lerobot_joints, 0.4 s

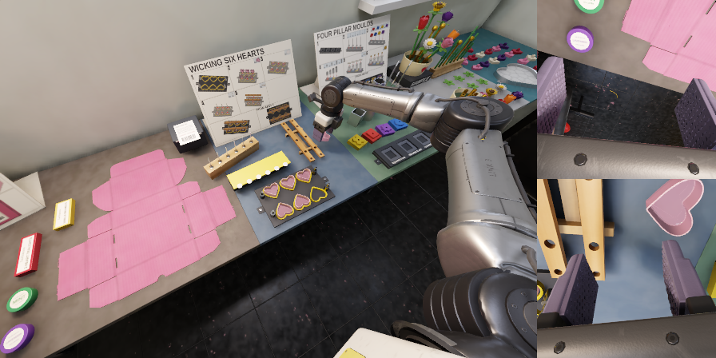R joints 85 68 -99 78 92 -76 6, 524 -545 856, 0 1 -100, 8 -100 -1, 56. L joints 100 48 -91 69 94 -98 21, 620 407 1043, 0 0 -100, 0 -100 0, 94. Torso joints 265. Camera 215 -42 1400, 42 -32 -85, -61 -79 0
{"right_j1.pos": 85.3, "right_j2.pos": 68.2, "right_j3.pos": -99.1, "right_j4.pos": 78.2, "right_j5.pos": 91.6, "right_j6.pos": -76.4, "right_j7.pos": 5.5, "right_grip.pos": 60, "left_j1.pos": 99.8, "left_j2.pos": 48.4, "left_j3.pos": -91.2, "left_j4.pos": 69.2, "left_j5.pos": 93.9, "left_j6.pos": -98.0, "left_j7.pos": 21.1, "left_grip.pos": 100, "t1.pos": 265.0}

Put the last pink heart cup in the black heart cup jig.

{"right_j1.pos": 83.5, "right_j2.pos": 63.8, "right_j3.pos": -98.7, "right_j4.pos": 64.9, "right_j5.pos": 93.7, "right_j6.pos": -75.6, "right_j7.pos": 8.6, "right_grip.pos": 60, "left_j1.pos": 99.8, "left_j2.pos": 48.4, "left_j3.pos": -91.2, "left_j4.pos": 69.2, "left_j5.pos": 93.9, "left_j6.pos": -98.1, "left_j7.pos": 21.1, "left_grip.pos": 100, "t1.pos": 265.0}
